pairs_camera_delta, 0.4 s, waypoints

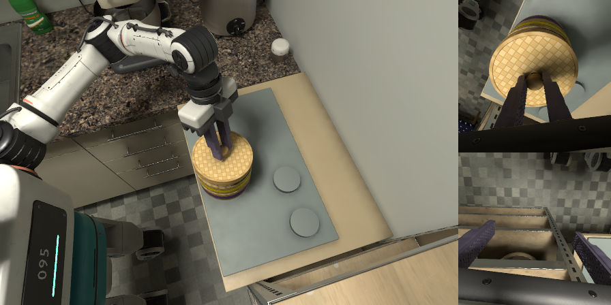R -49 413 425, 3 41 91, -18 -89 41, 128. L -17 -8 638, 15 62 77, 57 -69 44, 26. Camera 754, -3 -41 -91

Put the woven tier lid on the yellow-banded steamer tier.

R: position x=+0 y=+0 z=+0 | L: position x=-5 y=+11 z=+6 rotation rx=+5.8 ry=+3.6 rz=-1.8 grip=-26
